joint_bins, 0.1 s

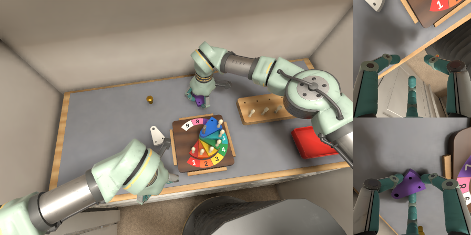R joints 92 -1 -115 40 -95 90 69, 641 -33 26, 0 0 -100, -54 84 0, 41, tips 0 -28 146, 23 15 146, -25 15 146. L joints 110 51 -107 132 -111 96 -57, 372 218 124, 0 -1 -100, -28 -96 1, 55, tips 0 35 147, 30 -18 146, -31 -18 146. Torso joints 298. Base. Camera 284 151 683, 43 -9 -90, -30 -95 -5

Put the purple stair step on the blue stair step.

133 130 128 134 129 131 124 46 128 128 128 128 128 128 128 128 128 128 128 128 128 128 128 128 98 128 128 128 128 128 128 128 128 128 128 128 128 128
